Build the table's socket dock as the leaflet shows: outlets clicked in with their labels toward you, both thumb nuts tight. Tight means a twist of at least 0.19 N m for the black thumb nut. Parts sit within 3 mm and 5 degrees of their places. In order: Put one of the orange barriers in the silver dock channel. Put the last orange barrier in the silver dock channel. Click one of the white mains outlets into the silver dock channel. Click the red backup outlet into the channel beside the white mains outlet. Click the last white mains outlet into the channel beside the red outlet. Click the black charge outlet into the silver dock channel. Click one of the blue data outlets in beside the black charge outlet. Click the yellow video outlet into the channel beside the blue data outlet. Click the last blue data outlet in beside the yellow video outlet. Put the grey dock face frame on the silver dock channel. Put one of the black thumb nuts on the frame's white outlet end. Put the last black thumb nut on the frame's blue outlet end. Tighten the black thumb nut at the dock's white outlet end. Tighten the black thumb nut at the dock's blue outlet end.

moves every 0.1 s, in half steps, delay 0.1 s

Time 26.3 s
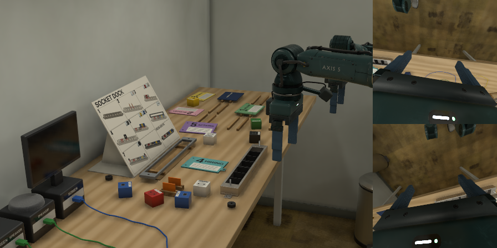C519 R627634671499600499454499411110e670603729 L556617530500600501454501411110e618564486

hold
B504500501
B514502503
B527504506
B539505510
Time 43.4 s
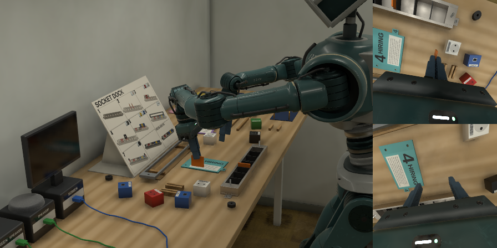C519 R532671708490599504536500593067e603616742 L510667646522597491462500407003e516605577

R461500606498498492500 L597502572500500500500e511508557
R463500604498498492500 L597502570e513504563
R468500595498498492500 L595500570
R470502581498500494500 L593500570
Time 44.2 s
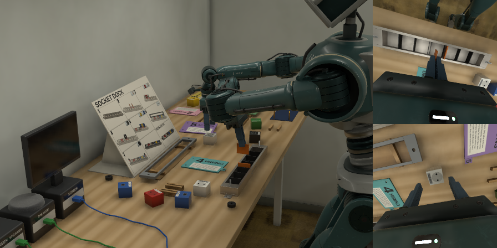C519 R520673742500600499535501594067e596612740 L550669674522597491462500407003e525610604

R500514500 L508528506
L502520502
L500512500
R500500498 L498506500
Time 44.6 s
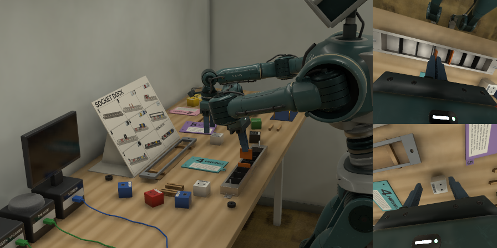C519 R520676742499600500535500594067e596613739 L552674676522597491462500407003e527613606

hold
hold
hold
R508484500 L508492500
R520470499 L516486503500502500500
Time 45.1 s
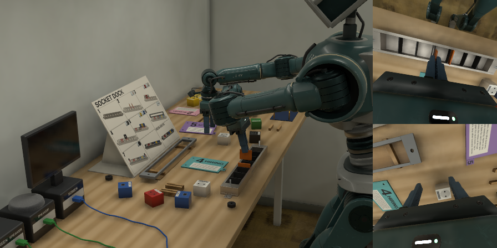C519 R520676742499600500535500594067e596613739 L552675676522597491462500407003e527613606

R550474496500498500500 L512494503
R572490493500498498500 L504506502e500494502
R558506495 L500510500e500498500
R532518497 L498508500
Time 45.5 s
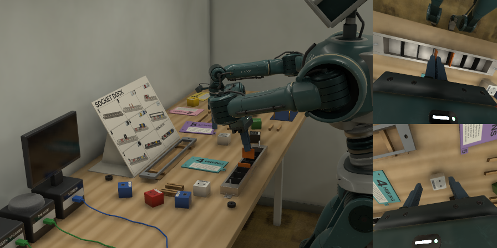C519 R530671741500600501534500594067e606611745 L554674676522597491461500408003e527612607

R512522499 L498506500
R504520498
R500512500 L500502500
R500506500500498500500
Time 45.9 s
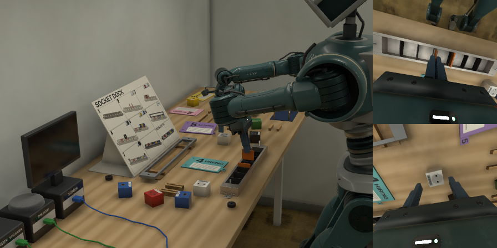C519 R534675741500600500534500594067e609613746 L554675676522597491461500408003e528613607

R500504500
hold
hold
hold
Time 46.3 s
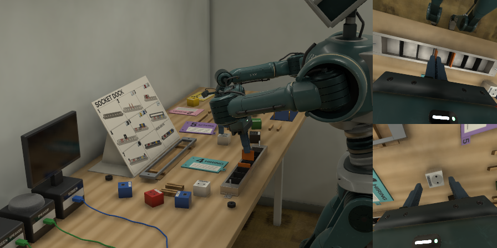C519 R534676741500600500533500594067e609613746 L554675676522597491461500408003e528613607

R500510500 L502502500502500498500
R500520500
R500528502 L502502500
R500528502 L502502500
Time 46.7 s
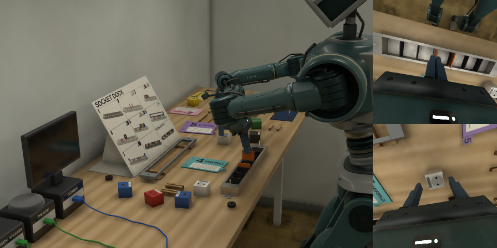C519 R534679741500600500533500594067e609614745 L554676676523597492461501408003e528613607

R500522500 L500506500
R500514500 L500506500
L500504502
R500502500498500500500 L500504502
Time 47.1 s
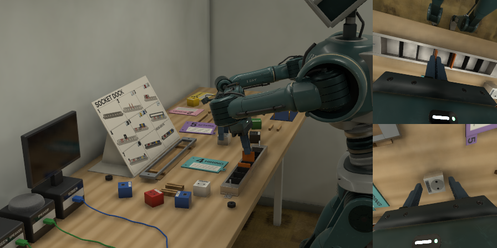C519 R534683741500600500533500594067e609616744 L554677676523597492461501408003e528614607

L500502502
L502502502
L500504500
L500506498
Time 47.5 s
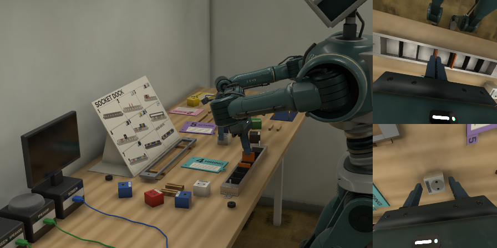C519 R534684741500600500533500594067e609616744 L554677676523597491461501408003e528614607

hold
hold
hold
R500500500500500500460 L500502500
R500500500500500500460 L500508500
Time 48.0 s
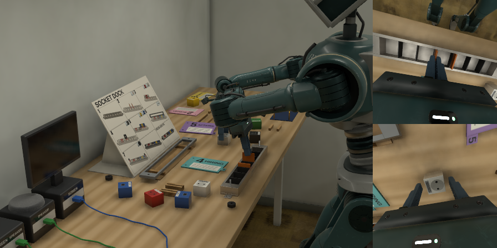C519 R534684741500600500533500594066e609616744 L554678676523597492461501408003e528615607

R500500500500500500460 L500512500
R500500500500500500460 L500512500
R500500500500500500460 L500510500
R500500500500500500490 L500510500
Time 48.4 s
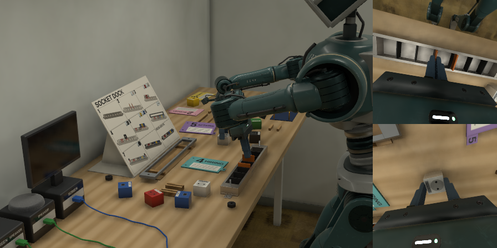C519 R534684741500600500533500594044e609616744 L554680676523597492461501408003e529616607

R500500500500500500490 L500512500
R500500500500500500490 L500512500
L498510500
L498510500
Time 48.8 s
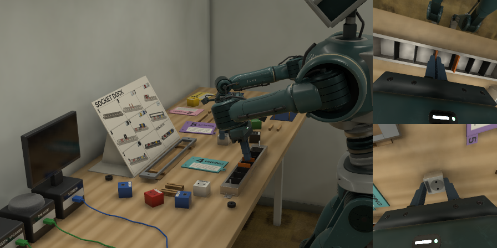C519 R534684741500600500533500594043e609616744 L554683676523597492461501408003e529617607

L500500500
hold
hold
hold
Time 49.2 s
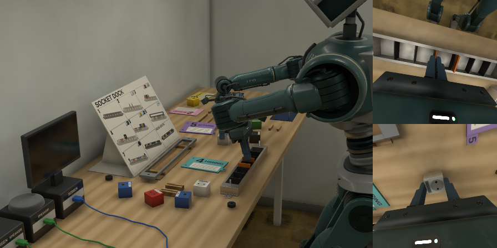C519 R534684741500600500533500594043e609616744 L554683676523597492461501408003e529617607

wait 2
L498500500500498500540
L498500500500498500540
L500500500500500500540
L500500500500500500540
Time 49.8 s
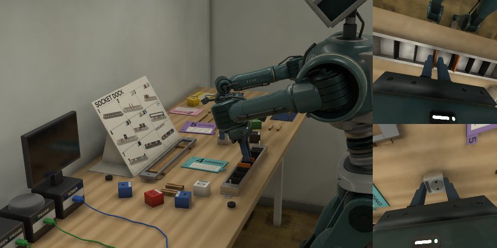C519 R534684741500600500533500594043e609616744 L554683676523597492462501407018e529617607

L500500500500500500539
hold
hold
hold
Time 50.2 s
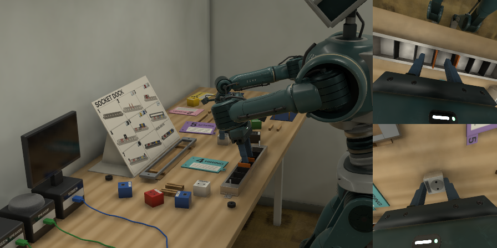C519 R534684741500600500533500594043e609616744 L554683676523597492462501407054e529617607

hold
hold
L500488500
L500464500
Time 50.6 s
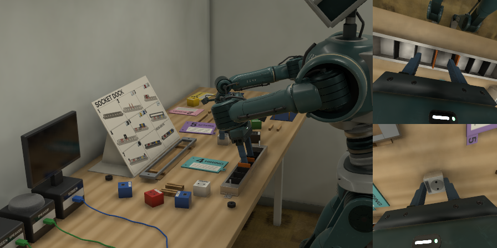C519 R534684741500600500533500594043e609616744 L554683676523597492462501407066e529617607

R500492500 L484450489500504502500
R500472498 L457452466502508504500
R499450488500496500500 L434464445506512504500
R499432470500488500500 L417482430506516504500
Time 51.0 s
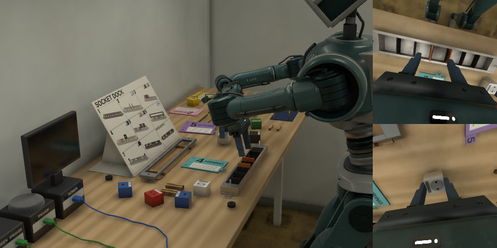C519 R534681741500600499533500594043e609615745 L549673673521597492459501409066e525613603

R501434444500476500500 L409494426506518506500e469482423
R502456416500464500500 L409500424504516506500e475482423
R503478396500458498500 L407500424504516506500e481484423
R503490388498454498500 L407500424504518506500e487486425
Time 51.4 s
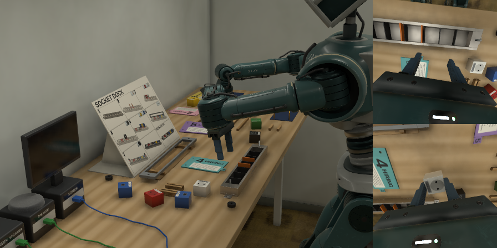C519 R534668729500600500516500599043e608611746 L530671657516599494448503414066e518609585

R503496386498454500500 L407500424504518506500e491484432
R503500386498454500500 L407500426506516508500
R503500386500452500500 L407500426504516508500
R501498386500454500500 L407500424504518506500
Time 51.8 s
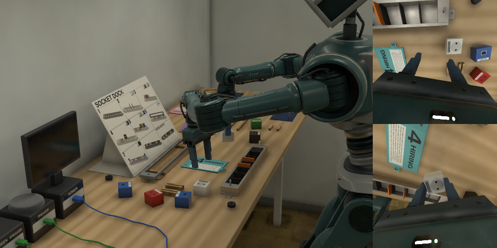C519 R535667704500600500481500598043e600613741 L509671641510599497437504422066e516606569

R501498388498454500500 L407498424504518508500
R503498388498454500500 L409498424504518508500
R503500388500454500500 L413500428502516508500e504488466
R501498386500454500500 L421502436502514506500e503488476
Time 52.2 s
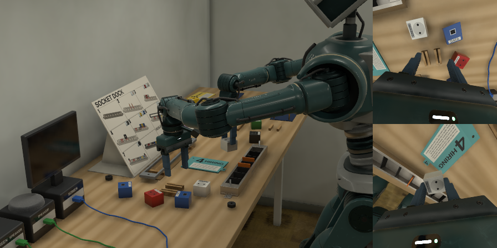C519 R535667678500600500447500585043e588616732 L488671624504600499427502432066e516604557

R501498386498454500500 L436504449502512506500
R503498388498454500500 L459514466502508504500
R503498394500454500500 L479522481500504502500
R500500404500460500500 L490522494500502502500
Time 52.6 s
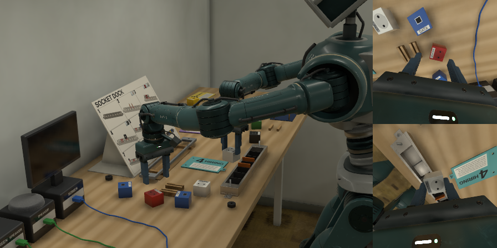C519 R535666653501600500421500561043e574617717 L474672613501600500421501438066e517603553

R502504422498468502500 L498516500
R502514450498480502500 L502510502
R501522474500490500500
R500522490 L500502500
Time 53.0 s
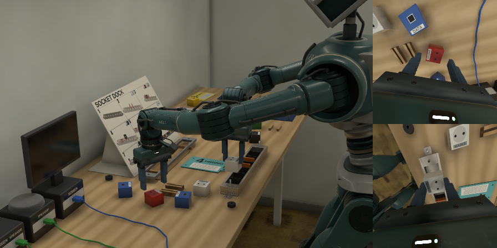C519 R535668636500600500408500540043e567617704 L472676613500600500421500439066e517605554

R500516498
R500508500498500500500
R500504500
hold
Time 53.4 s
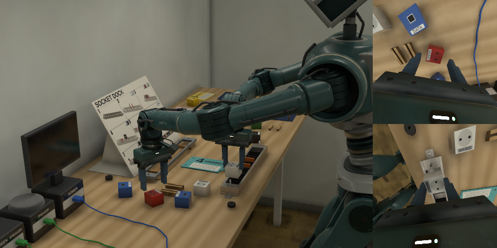C519 R535672635500600500407500538043e568618703 L472676613500600500421500439066e517605554

hold
hold
R500502500 L500512502
R502506498502500502500 L498524502
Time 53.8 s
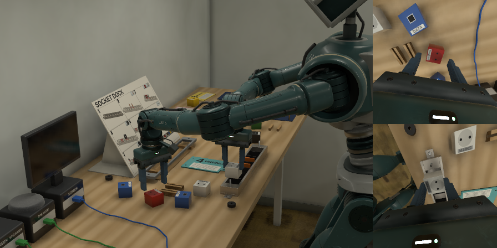C519 R535672635500600500407500538043e568619703 L472677613500600500421500439066e517605554

R502510498 L498530502
R500512498 L500532502
R500514500 L500526502
R500514500 L498516500500502500500
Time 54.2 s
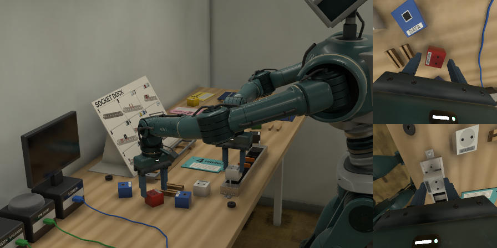C519 R535674634499600501407499538043e568619702 L472683613500600500421500439066e518608556

R500512500 L500508500
R500510500
R500508500
R500506500
